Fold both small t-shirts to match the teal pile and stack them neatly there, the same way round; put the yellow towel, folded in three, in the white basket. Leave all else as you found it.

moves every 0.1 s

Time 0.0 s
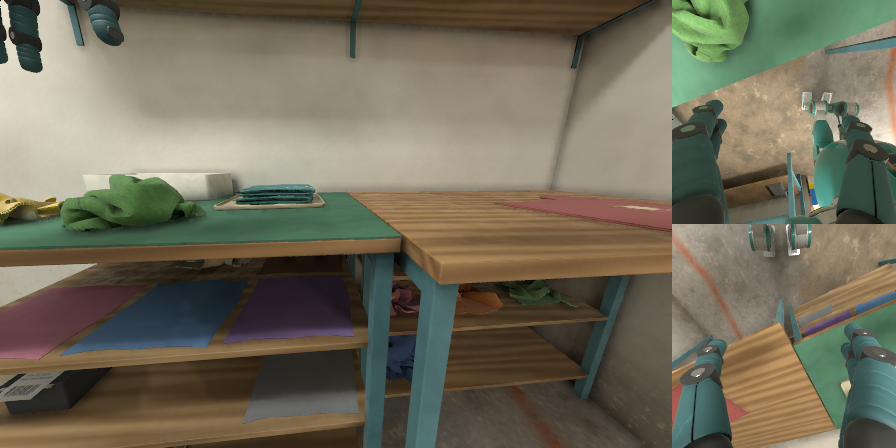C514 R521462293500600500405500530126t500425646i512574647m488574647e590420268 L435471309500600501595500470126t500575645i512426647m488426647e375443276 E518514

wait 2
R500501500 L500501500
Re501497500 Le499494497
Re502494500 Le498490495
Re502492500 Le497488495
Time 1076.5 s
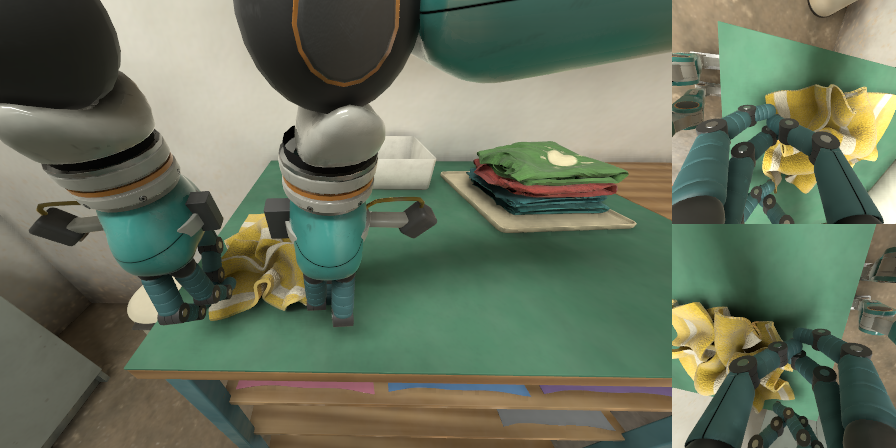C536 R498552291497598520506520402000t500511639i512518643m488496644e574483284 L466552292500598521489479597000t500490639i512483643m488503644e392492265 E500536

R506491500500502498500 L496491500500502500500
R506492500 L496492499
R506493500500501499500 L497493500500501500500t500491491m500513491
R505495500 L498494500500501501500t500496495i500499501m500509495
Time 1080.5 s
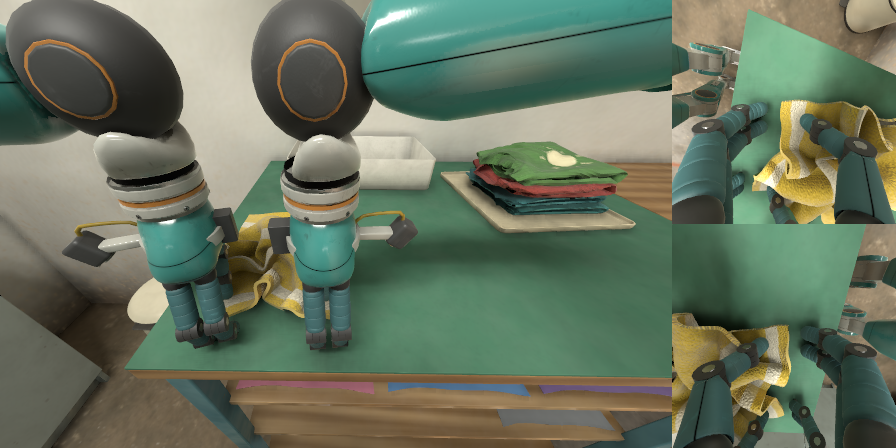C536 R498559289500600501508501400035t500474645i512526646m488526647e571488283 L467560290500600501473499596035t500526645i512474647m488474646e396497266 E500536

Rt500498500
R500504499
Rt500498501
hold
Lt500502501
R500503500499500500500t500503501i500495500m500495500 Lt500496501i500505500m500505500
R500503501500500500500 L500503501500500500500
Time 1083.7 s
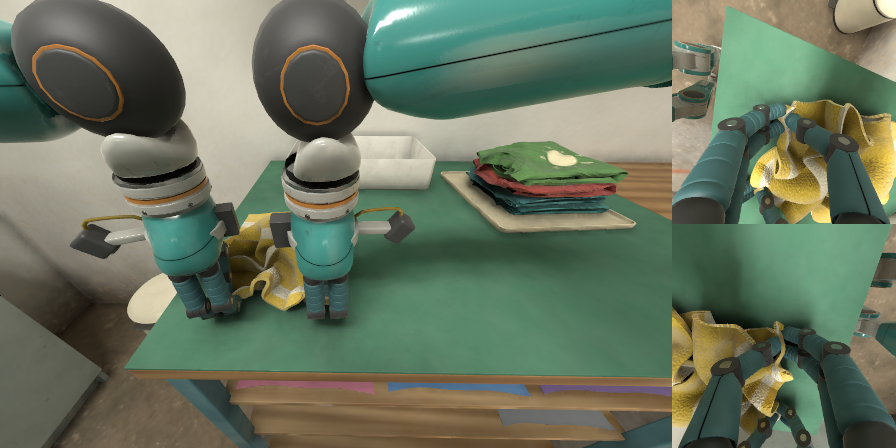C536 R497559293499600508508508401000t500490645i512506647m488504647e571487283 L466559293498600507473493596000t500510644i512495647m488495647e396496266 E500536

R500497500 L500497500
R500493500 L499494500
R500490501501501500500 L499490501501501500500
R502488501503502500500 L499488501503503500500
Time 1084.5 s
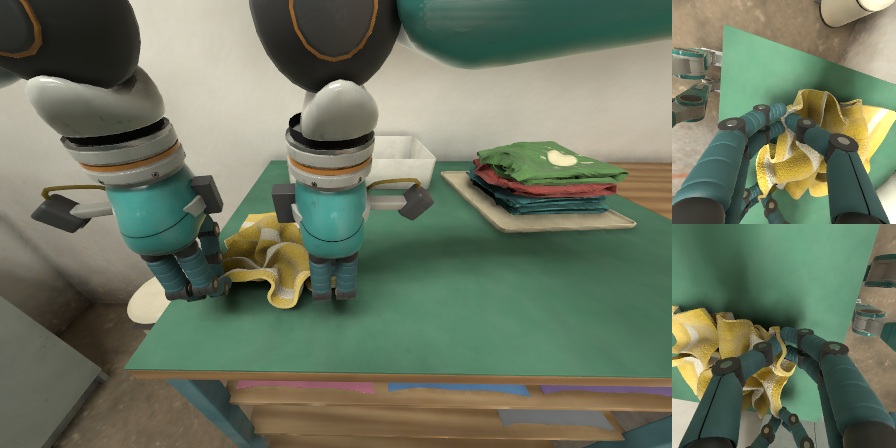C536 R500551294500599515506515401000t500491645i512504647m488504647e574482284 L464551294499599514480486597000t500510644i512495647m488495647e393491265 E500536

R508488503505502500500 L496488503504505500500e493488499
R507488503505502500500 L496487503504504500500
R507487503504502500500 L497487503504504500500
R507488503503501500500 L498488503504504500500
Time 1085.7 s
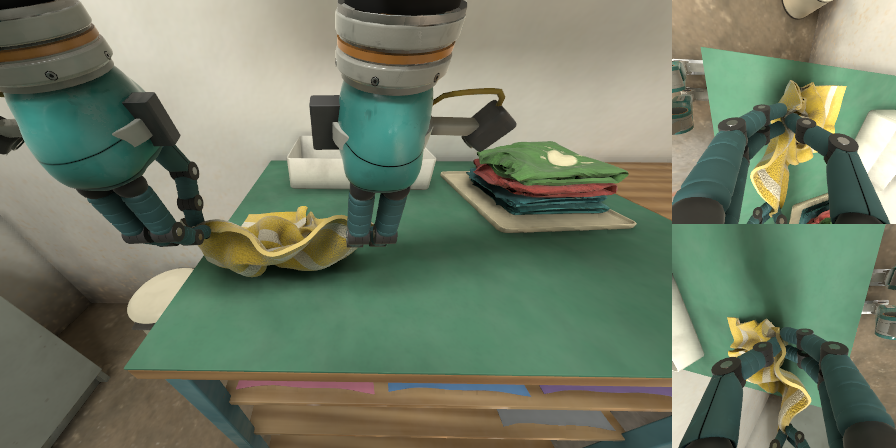C536 R508534298500595531500531405000t500491645i512504647m488504647e582472283 L461534299500595532495468595000t500510644i512495646m488495646e388481265 E500536

R504491502503500500500 L500491502502502500500
R503494501 L500493502
R502496501501501500500 L500496501501501500500
hold
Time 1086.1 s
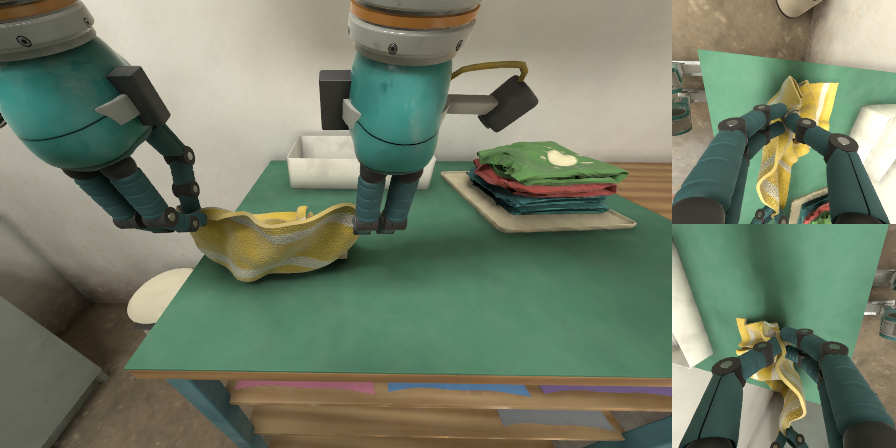C536 R510531299501594534499534406000t500491645i512504647m488504647e584470283 L461531299500594534497466594000t500510644i512495646m488495646e387479265 E500536

L500500500
hold
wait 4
R501496501501500500500 L501496501501500501500
R502492502e502491500 L501492503502501501500
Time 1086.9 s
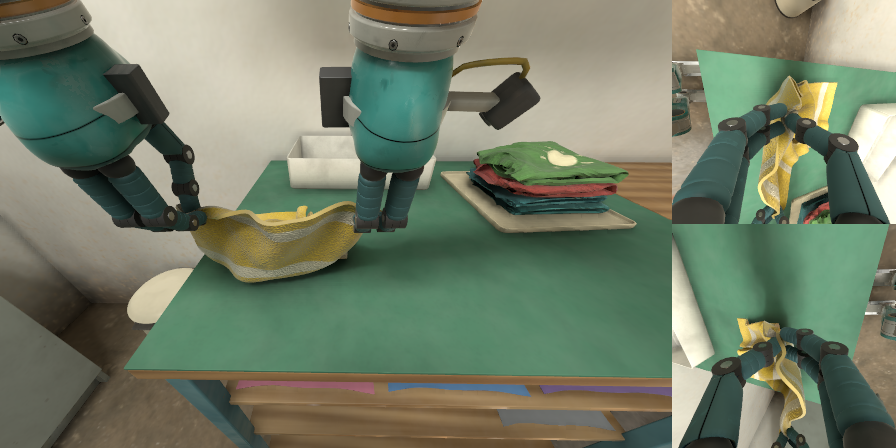C536 R510530299501594535499535406000t500491645i512504647m488504647e584469283 L461530300500594535497465594000t500510644i512495646m488495646e388479265 E500536

R503488504502500500500 L501488504502501500500
R504485506503500500500 L501485505503500500500
R505480508504500500500 L502480507504500500500
R505477509505500500500 L503477509505501500500
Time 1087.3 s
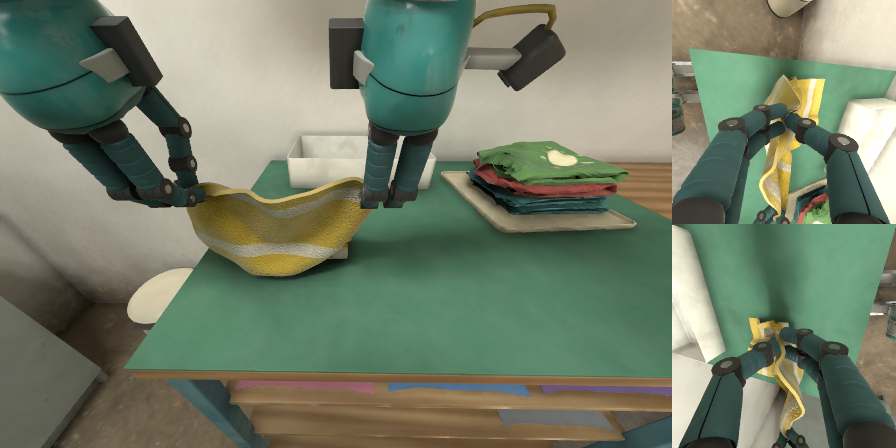C536 R512524302501592538499538408000t500491645i512504647m488504647e586464283 L462524302500592539498461592000t500510644i512495646m488495646e388476266 E500536

R506476509505500500500 L503476510505501500500
R506477509505500500500 L503477509505501501500
R506476510505500500500 L503477509505501501500
R505476510505500500500 L504476510505501500500e504485504
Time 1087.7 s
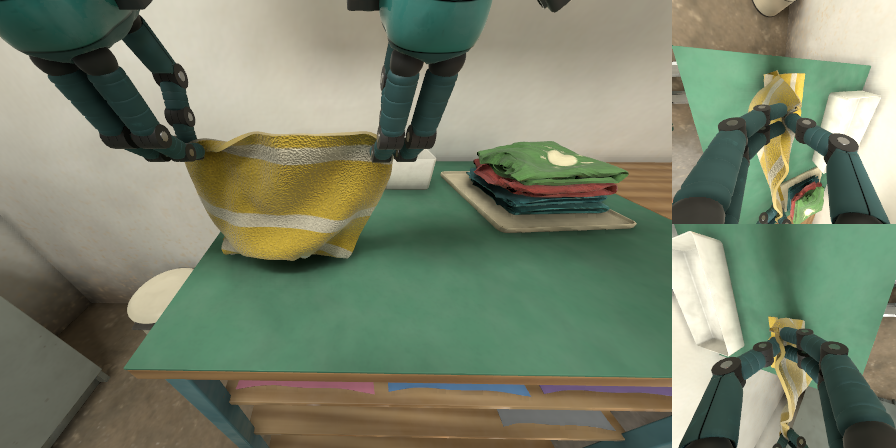C536 R514513306501589545499545411000t500491645i512504647m488504647e588458281 L463514306500589546499454589000t500510644i512495646m488495646e389471268 E500536

R505477510505500500500 L504476511505500500500
R506477510505500500500 L503477510505500500500
R506477511505500500500 L504477510504501500500
R506477511505500500500 L504477511504501501500
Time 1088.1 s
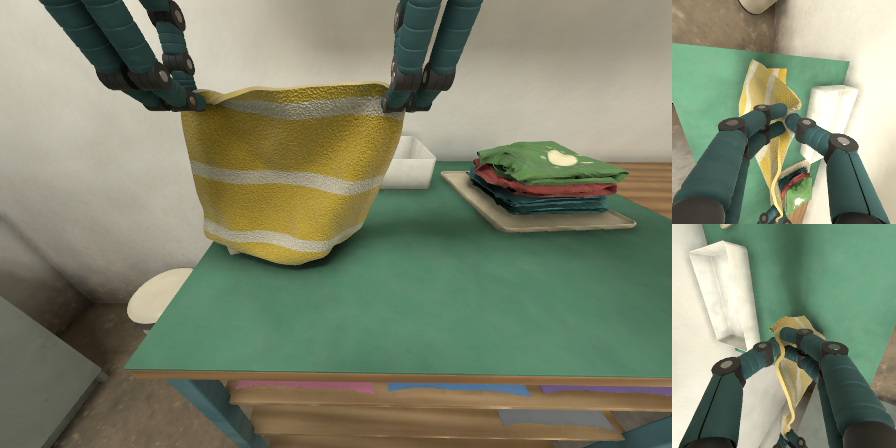C536 R517503310500586551499551414000t500491645i512504647m488504647e591452280 L465503311501586551500449586000t500510644i512496646m488495646e391465270 E500536

R506477511505500500500 L504478511505500501500
R507478511504500500500 L505478511505500500500
R506478511504500500500 L505477511504500500500
R506477511504500500500 L505477511504500500500
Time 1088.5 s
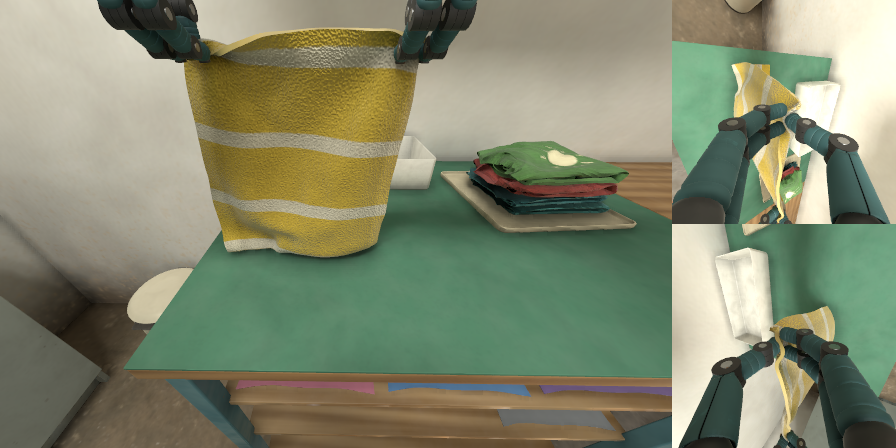C536 R519493315500582557499557418000t500491645i512504647m488504647e594448278 L467493315500582557500443582000t500510644i512496646m488495646e394461272 E500536

R506478512504500500500 L505478512505500500500
R506478512505500500500 L506478512505500500500
R506478512505500500500 L506478512504500500500
R507478513504500500500 L507478513504500500500
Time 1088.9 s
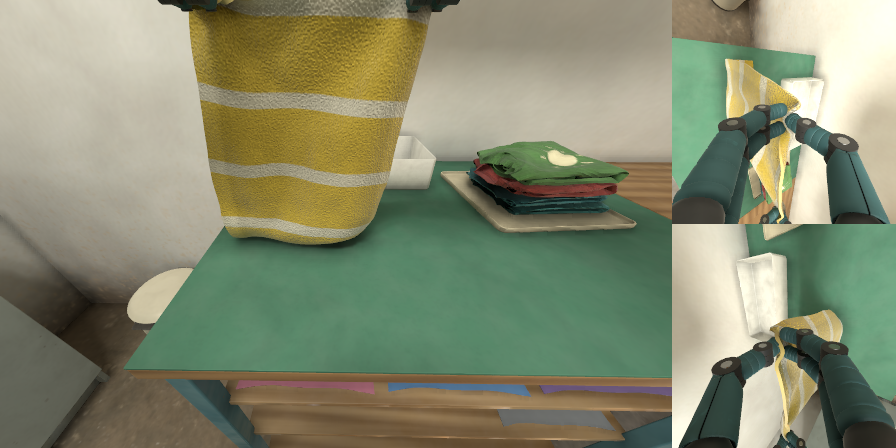C536 R522484320500578562500562422000t500491645i512504647m488504647e596444276 L469484321500579562500438579000t500510644i512496646m488495646e397457273 E500536

R507478513504500500500 L507478513505500500500
R507478513505500500500 L507478513505500500500
R507478513505500500500 L507478513504500500500
R506479513504500500500 L507479513504500500500
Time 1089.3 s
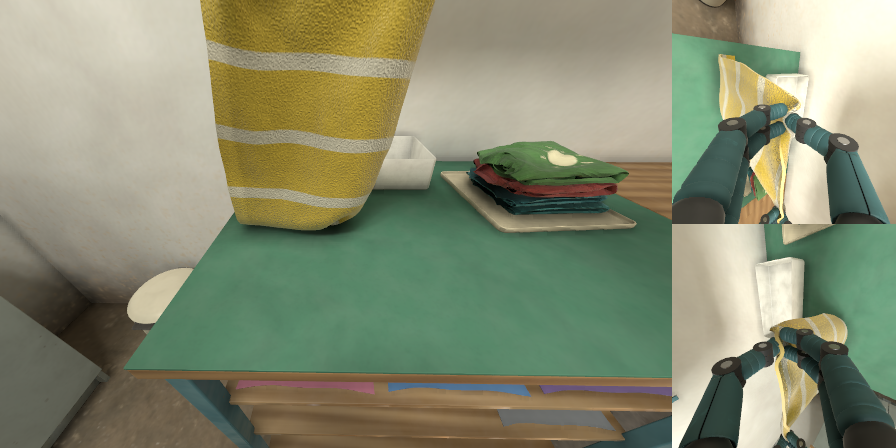C536 R525474326500574567499567426000t500491645i512504647m488504647e598441274 L472474326500575567500433575000t500510644i512496646m488495646e401453275 E500536

R506481512504500500500 L506481512504500500500
R505484510504500500500 L505484510504500500500
R504488508 L504488507503500500500
R502492506502500500500 L503492505502500500500
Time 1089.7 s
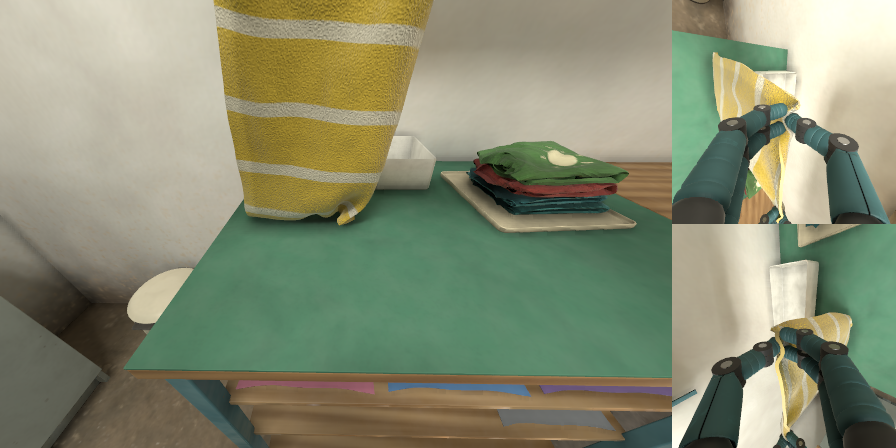C536 R527467331500571570500570429000t500491645i512504647m488504647e598439272 L475467331500571570500430571000t500510644i512496646m488495646e405450277 E500536

R501496503 L502496503m500520489
hold
L500500500
hold
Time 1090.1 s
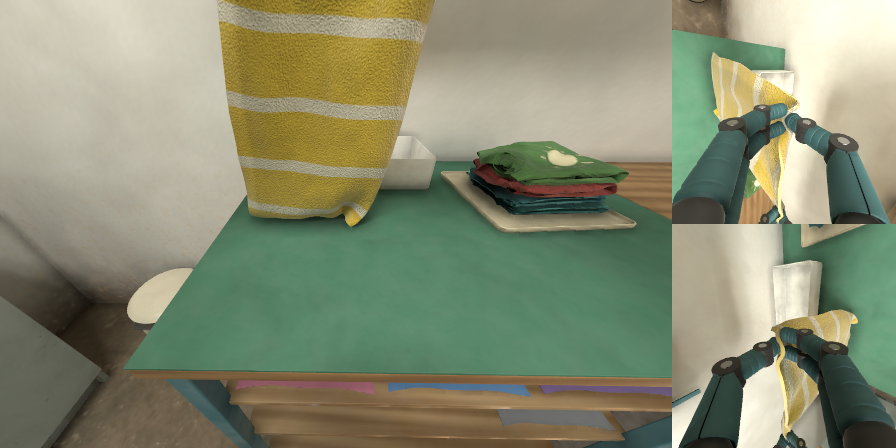C536 R527466331500570571499571430000t500491645i512504646m488504647e598438272 L475466332500571571500429571000t500510644i512496646m488495646e405449277 E500536

hold
hold
hold
hold
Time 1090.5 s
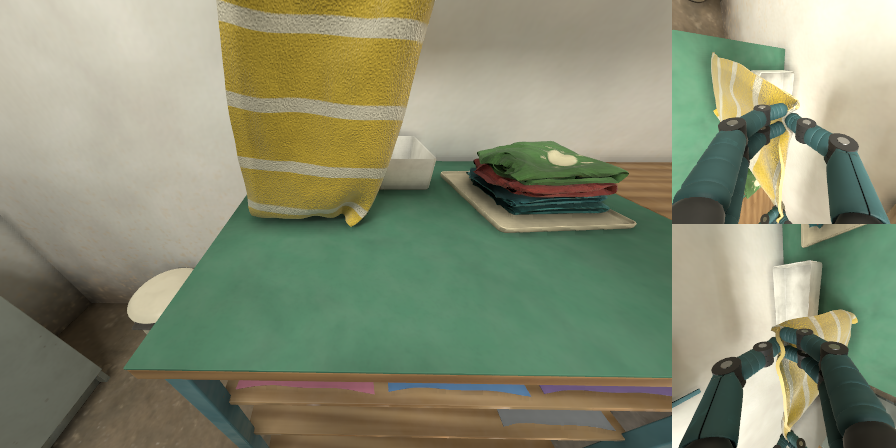C536 R527466331500570571500571430000t500491645i512504646m488504647e598438272 L475466332500571571500429571000t500510644i512496646m488495646e405449277 E500536

hold
hold
hold
hold
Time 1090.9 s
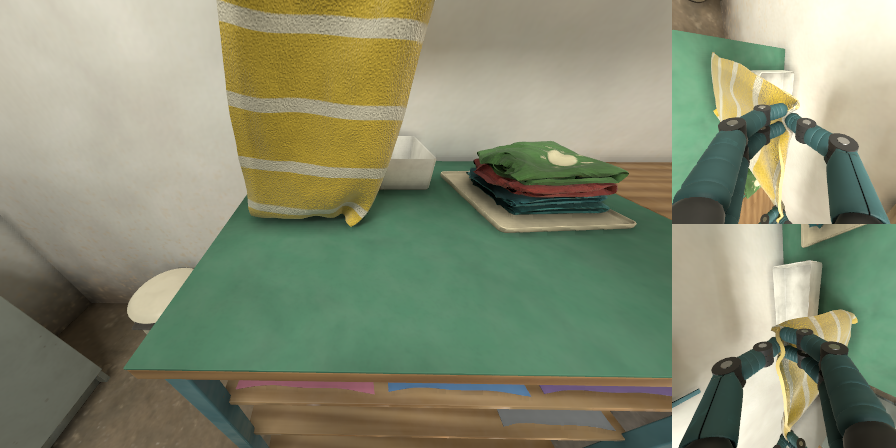C536 R527466331500570571500571430000t500491645i512504646m488504647e598438272 L475466332500571571500429571000t500510644i512496646m488495646e405449277 E500536

hold
hold
R500497501 L500497501
R500493502 L500493502501500500500
R500489503502500500500 L501489503502500500500
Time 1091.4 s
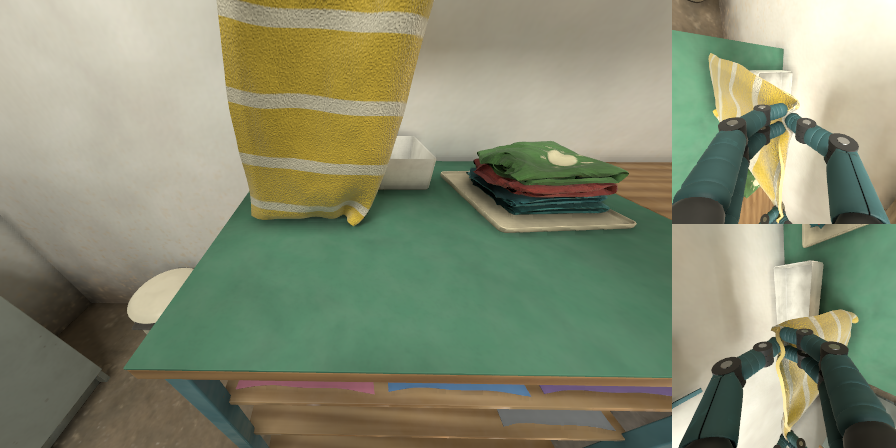C536 R527464332500570571499571430000t500491645i512504646m488504647e598438272 L475464332500570571500429570000t500510644i512496646m488495646e405449277 E500536

R501486504 L501486504502500500500
R502485506503500500500 L502485506503500500500
R502487508503500500500 L502487508503500500500
R502491510504500500500 L502491510504500500500
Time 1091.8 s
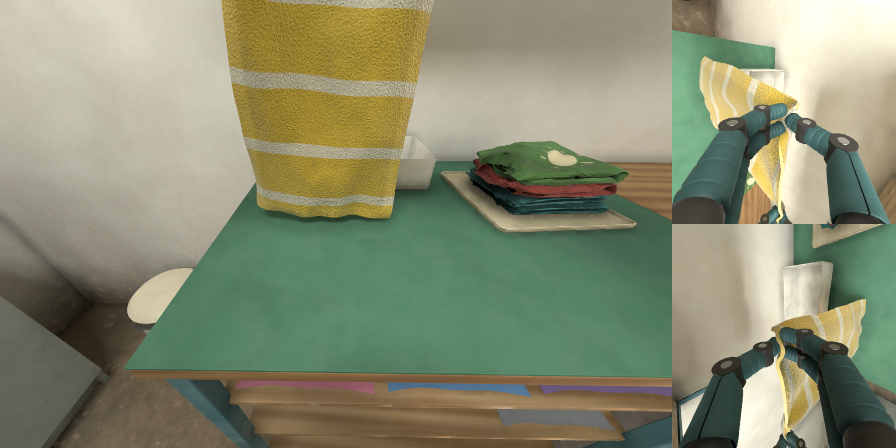C536 R528458335500567574500574433000t500491645i512504646m488504647e598436272 L476458335500567574500426567000t500510644i512496646m488495646e407446277 E500536

R503494511504500500500 L503494512504500500500
R504497513503500500500 L504497513504500500500
R505497514503500500500 L505498514503500500500
R506498516504500500500 L505498515503500500500
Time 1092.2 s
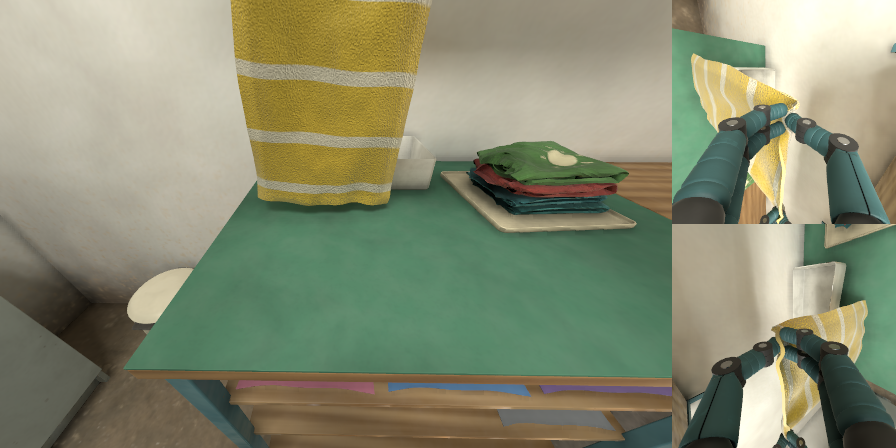C536 R530457341501564577500577436000t500491645i512503646m488504647e598437272 L478457341500564577500423564000t500510644i512496646m488495646e409446278 E500536

R507499517504500500500 L506498517504501500500
R507499518504500500500 L507498518504500500500
R507499519504500500500 L508499519504500500500
R507499518503500500500 L508499518503500500500e509498503
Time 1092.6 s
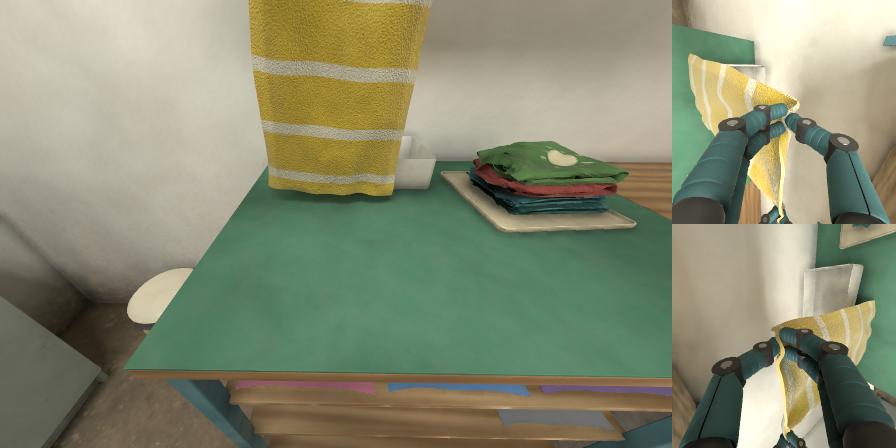C536 R533456349501559581500581441000t500491645i512503646m488504647e599438272 L481456349500559581501419559000t500510644i512496646m488495646e413447280 E500536

R507500516502500500500 L506500517503500499500
R505500512502500500500 L505499513
R503500509 L503500509502500500500
R502500505 L502499504
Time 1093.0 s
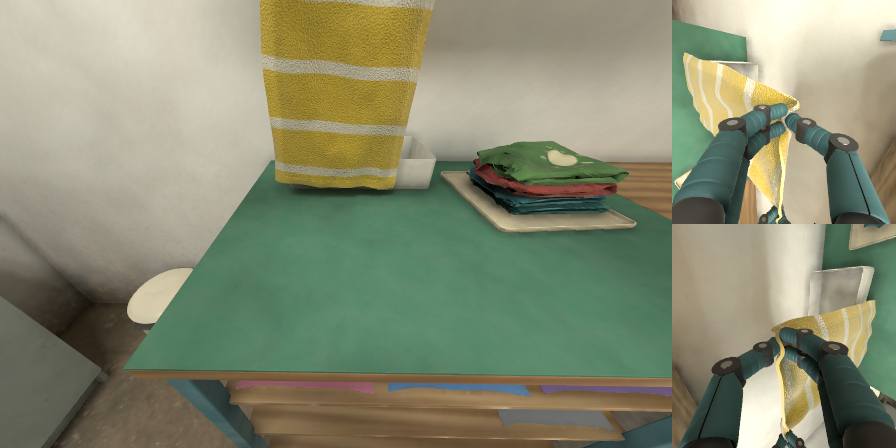C536 R535456354501558582500582442000t500491645i512503646m488504647e599440272 L483456354500557582500418557000t500510644i512496646m488495646e416447281 E500536

R501500502501500500500
R500500500
hold
hold
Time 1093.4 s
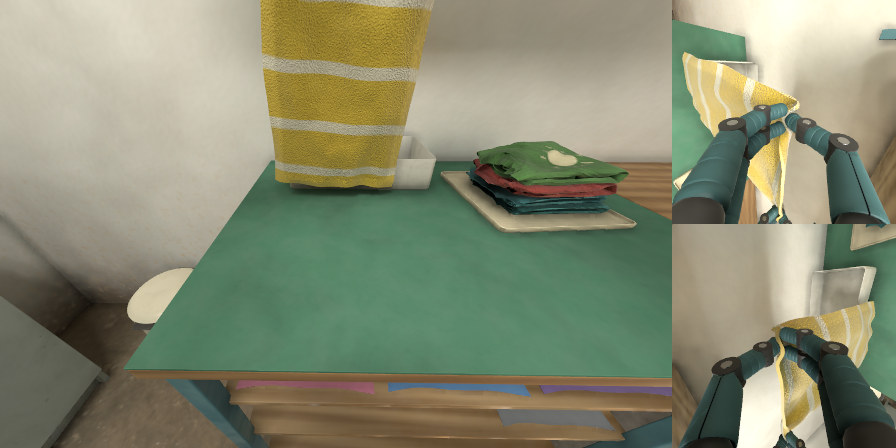C536 R535456354501557582500582443000t500491645i512503646m488504647e599440272 L483456354500557582500418557000t500510644i512496646m488495646e416447281 E500536

hold
hold
hold
hold
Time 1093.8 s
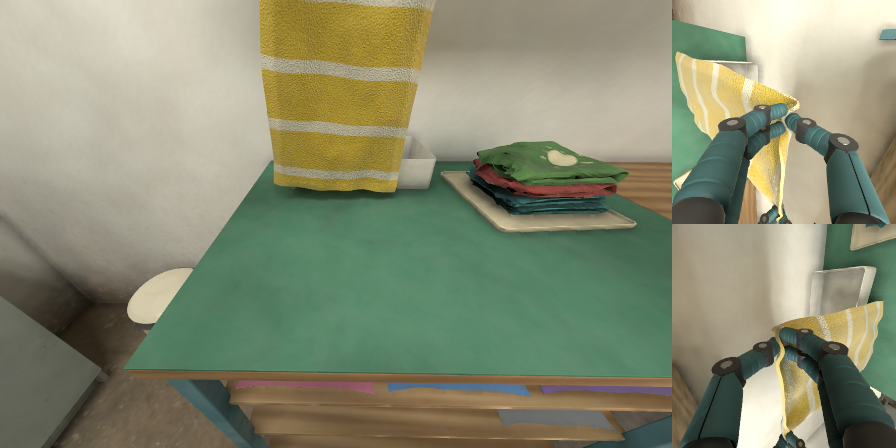C536 R535456354501557582500582443000t500491645i512503646m488504647e599440272 L483456354500557582500418557000t500510644i512496646m488495646e416447281 E500536

hold
hold
hold
hold
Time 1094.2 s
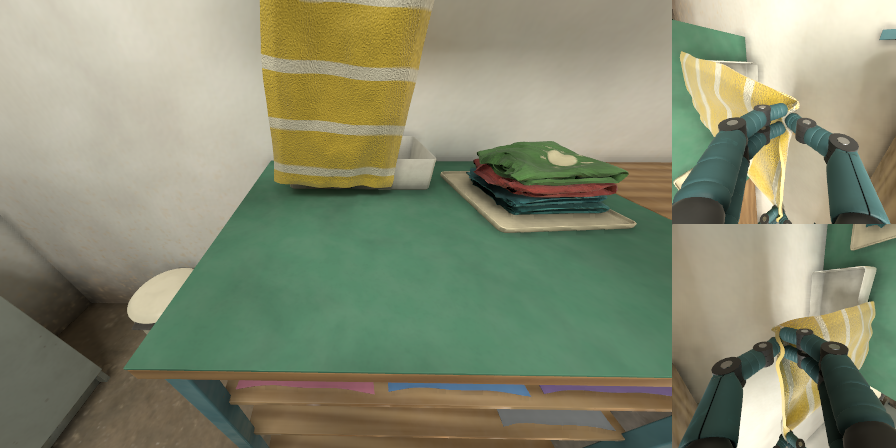C536 R535456354501557582500582443000t500491645i512503646m488504647e599440272 L483456354500557582500418557000t500510644i512496646m488495646e416447281 E500536

hold
R501500500 L501501501
R502499500 L502501501
R503499500 L503502500
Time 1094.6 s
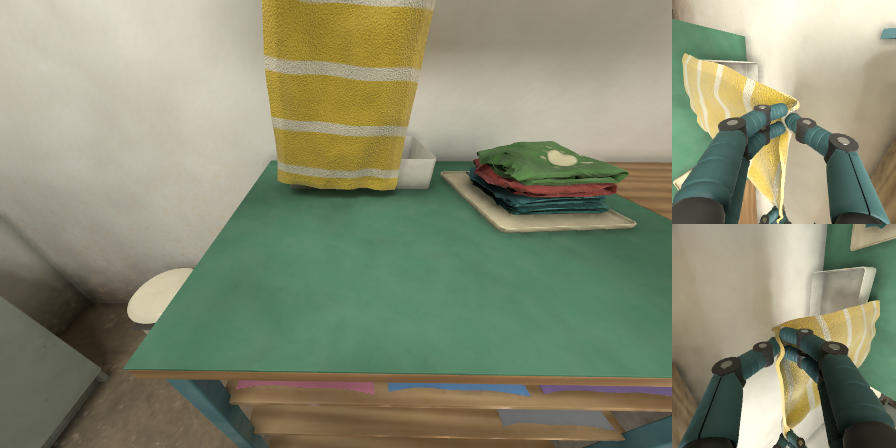C536 R536456354501557582500582443000t500491645i512503646m488504647e599440272 L483456354500557582500418557000t500510644i512496646m488495646e416447281 E500536

R504499501 L504502500
R504499501 L505504500
R505499501 L505504501
R505499500e504496496 L504504501
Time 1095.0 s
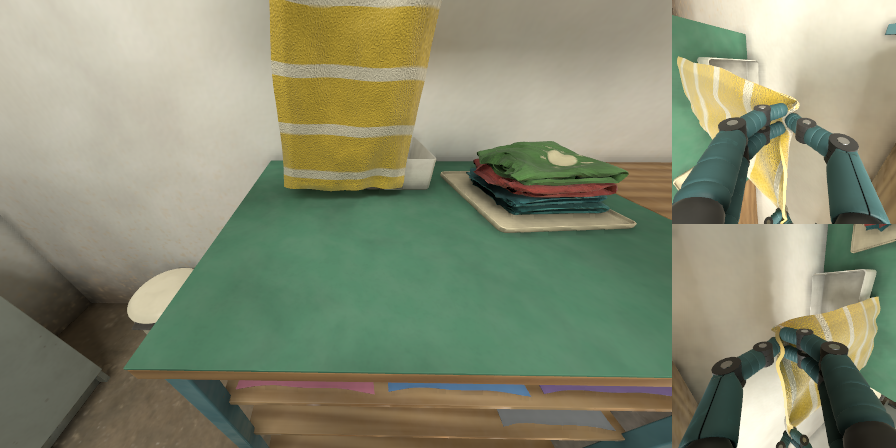C536 R537456354501557582500582443000t500491645i512503646m488504647e600440272 L485458354500557582500418557000t500510644i512496646m488495646e418447282 E500536

R505499500 L504503501
R503499500 L503502500
R502500501 L502501500
hold
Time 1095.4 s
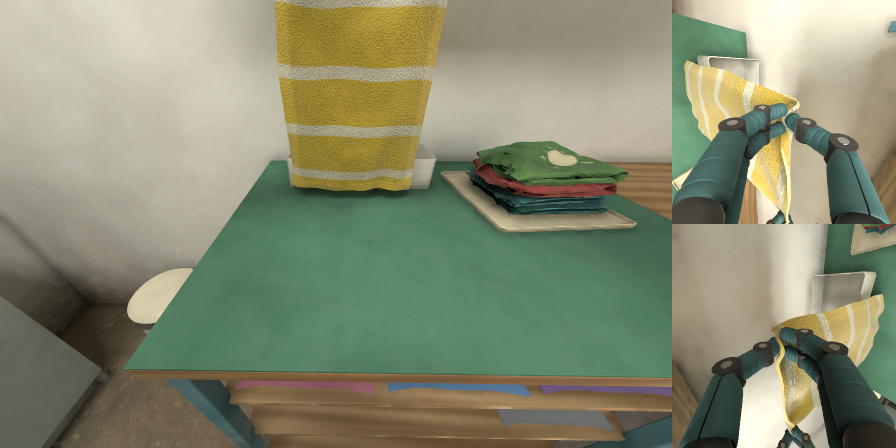C536 R539455354501557582500582443000t500491645i512503646m488504647e601439271 L486459355500557582500418557000t500510644i512496646m488495646e419448282 E500536

R501500500
hold
hold
hold
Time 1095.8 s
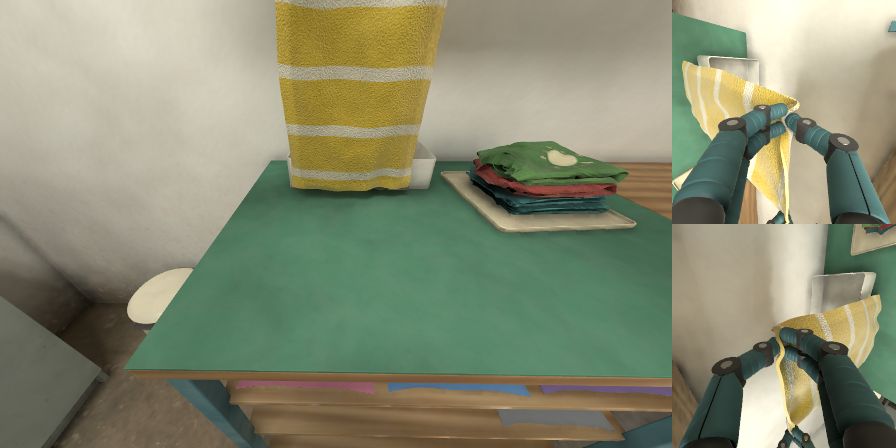C536 R539455354501557582500582443000t500491645i512503646m488504647e602439270 L486459354500557582500418557000t500510644i512496646m488495646e419448282 E500536

hold
hold
R500502497499500500500 L500503497499500500500
R500505494498500500500 L500505495498500500500
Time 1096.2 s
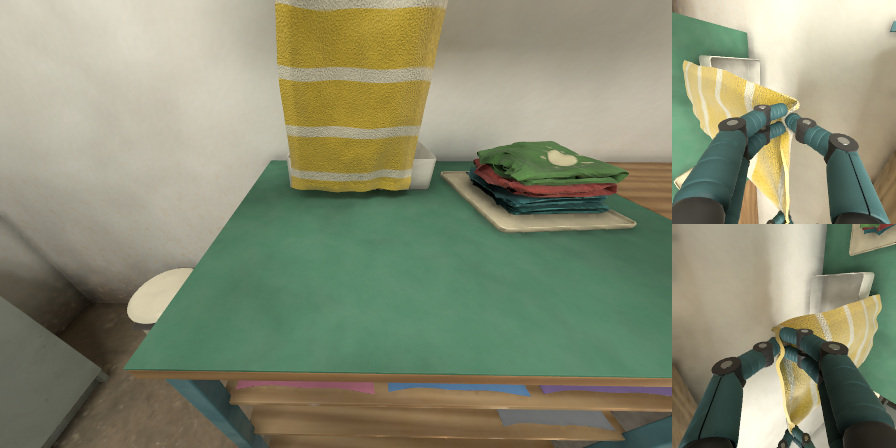C536 R539456353501558582500582442000t500491645i512503646m488504647e602439270 L486460354500558582500418558000t500510644i512496646m488495646e419448282 E500536

R500508491497500500500 L500508492497500500500
R500510489497500500500 L500510489497500500500
R500512486496500500500 L500513485496500500500
R500514483495500500500 L500514483495500500500
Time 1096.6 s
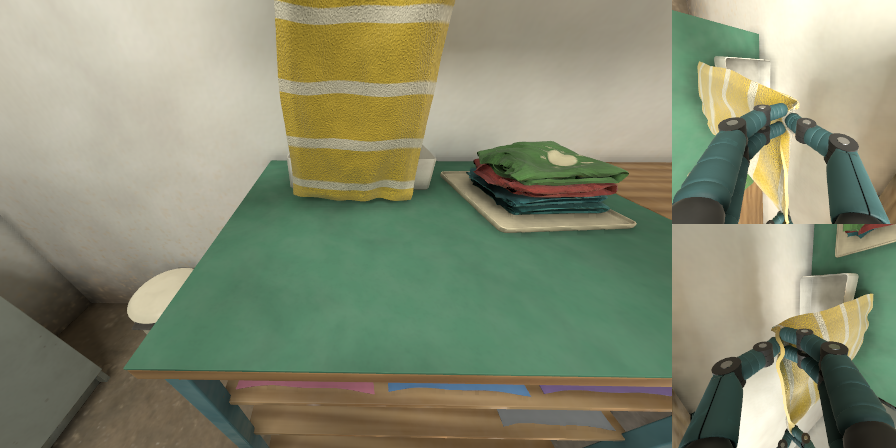C536 R539461348501562578500578438000t500491645i512503646m488504647e603440270 L486464348501562578500422562000t500510644i512496646m488495646e417449282 E500536

R500515482495500500500 L500515482495500500500
R500515482495500500500 L500515482494500500500
R500515482494500500500 L500515482494500500500
R500515482494500500500 L500515483494500500500
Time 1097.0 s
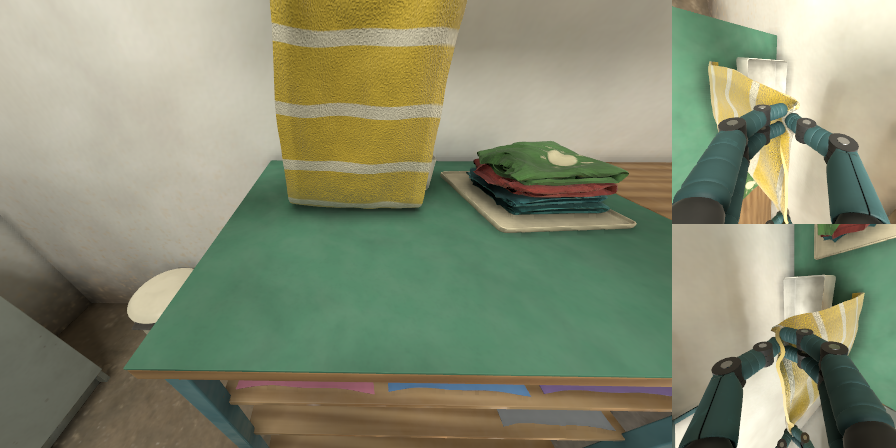C536 R539467340501568573500573432000t500491645i512503646m488504647e606441268 L486471341501568573500427568000t500510644i512496646m488495646e416452282 E500536

R500515483494500500500 L500516483494500500500
R499516484494500500500 L500516484495500500500
R500516484494500500500 L500516484495500500500
R500517484495500500500 L500517485494500501500
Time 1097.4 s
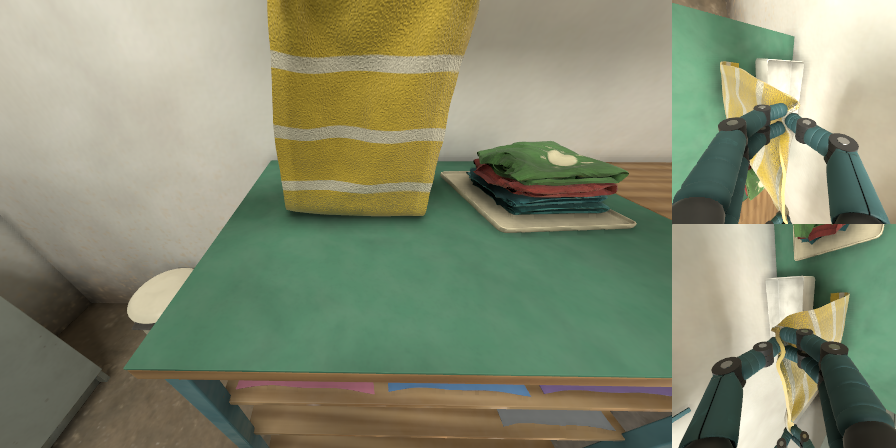C536 R539474333501574567500567426000t500491645i512503646m488504647e607442268 L486478333501574568500432574000t500510644i512496646m488495646e415454282 E500536

R500517485495500500500 L500517485494500501500
R500518485494500500500 L500518484494500500500
R500518485494500500500 L500518485494500500500
R500518485494500500500 L500518485495500500500
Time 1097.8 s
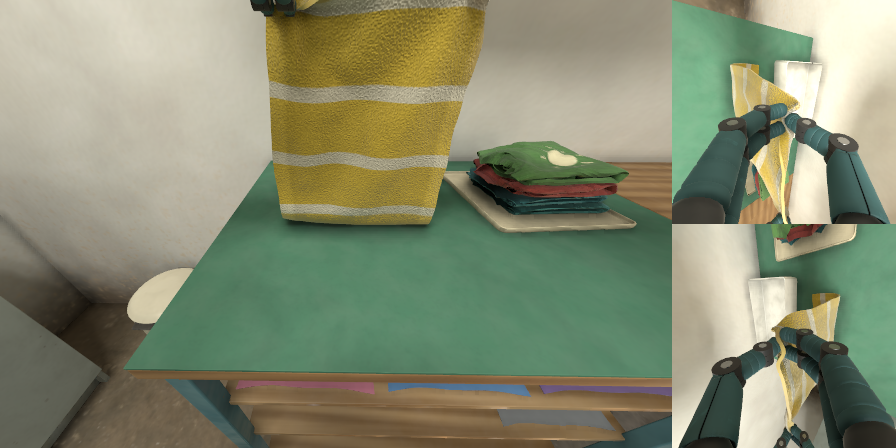C536 R539482327501579561500561421000t500491645i512503646m488504647e609444267 L486486327500579561501439579000t500510644i512496646m488495646e414457282 E500536

R500518485494500500500 L500518485495500500500
R500518485495500500500 L500518485494500500500
R500518485495500500500 L500518485494500500500
R500518485495500500500 L500518485495500500500
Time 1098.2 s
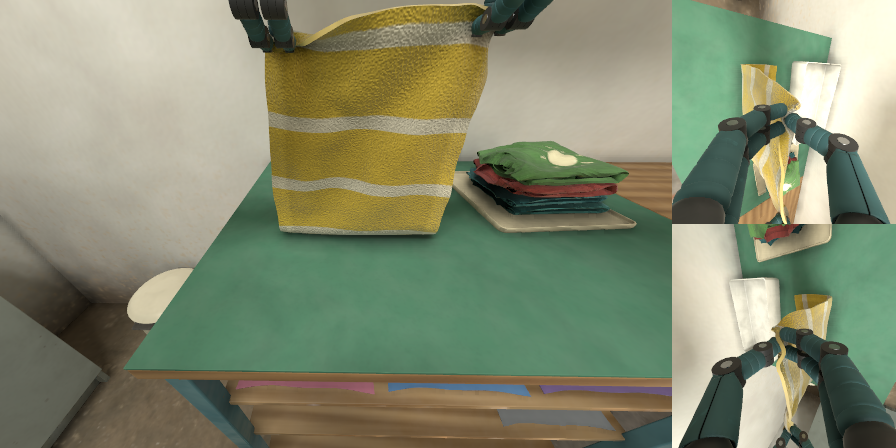C536 R539490320501583555500555417000t500491645i512503646m488504647e610447267 L486494320500584555500445584000t500510644i512496646m488495646e413461282 E500536

R500518485494500500500 L500519485495500500500
R500518485494500500500 L500518486495500500500
R500518486495500501500 L500518486495500500500e497500499
R500518486495500501500 L500518486495500500500e496494499
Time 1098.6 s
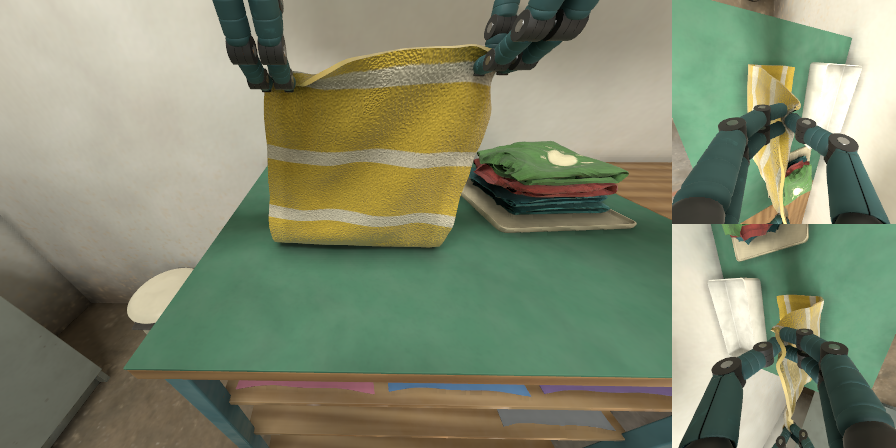C536 R539498314500587549500549413000t500491645i512503646m488504647e611449267 L486502314500587549501451587000t500510644i512496646m488495646e412464282 E500536

R500516487495500500500 L500515488495500500500e497497499
R500514489496500500500 L500514490496500500500e499503499
R500510493497500500500 L500511492497500500500
R500507495 L500508494498500500500
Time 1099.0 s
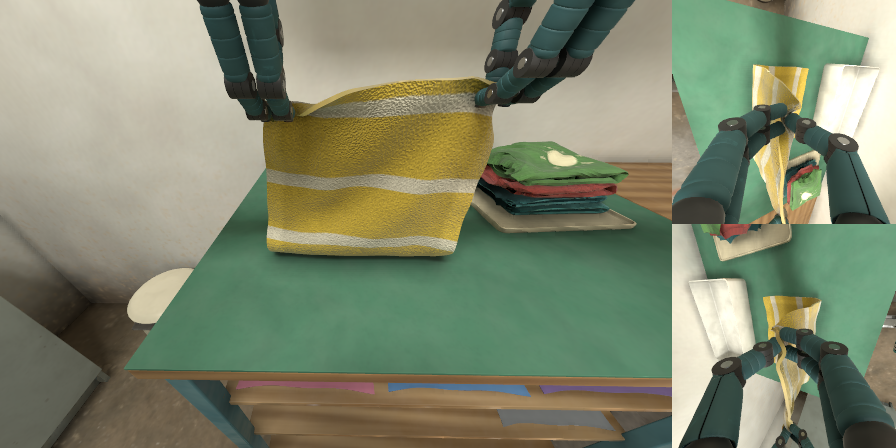C536 R539504310500590544500544410000t500491645i512503646m488504647e611452267 L486507310500590544500456590000t500510644i512496646m488495646e412464281 E500536

R500504497
hold
hold
hold
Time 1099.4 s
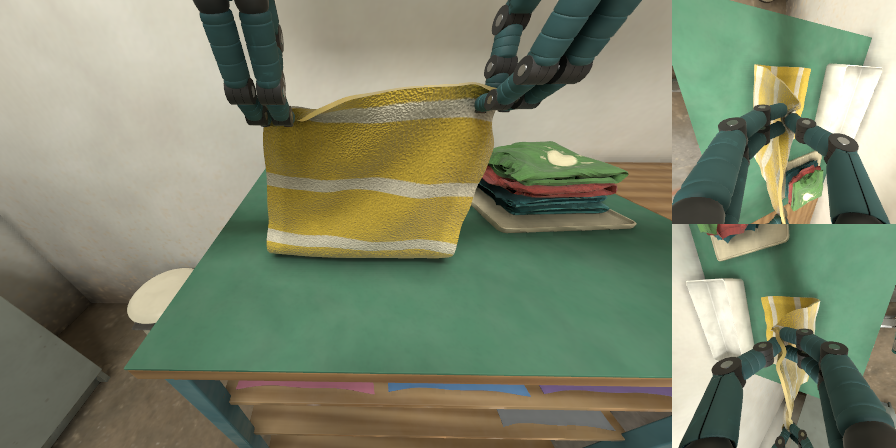C536 R539504309500590544500544410000t500491645i512503646m488504647e611452267 L486508309500590544500456590000t500510644i512496646m488495646e412465281 E500536

L500500500
hold
hold
hold
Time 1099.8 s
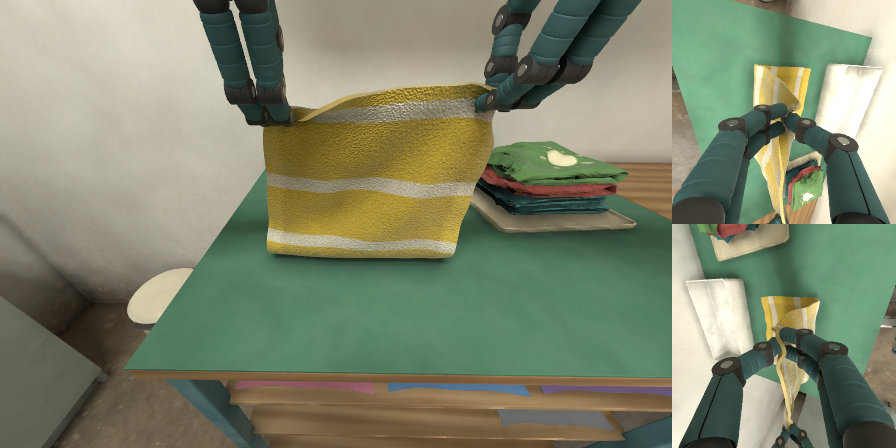C536 R539504309500590544500544410000t500491645i512503646m488504647e611452267 L486508309500590544500456590000t500510644i512496646m488495646e412465281 E500536

R500502498499500500500 L499502498499500500500
R500504496 L499504496498500500500
R499506494498500500500 L499506495498500500500
R499508493497500500500 L499508493497500500500
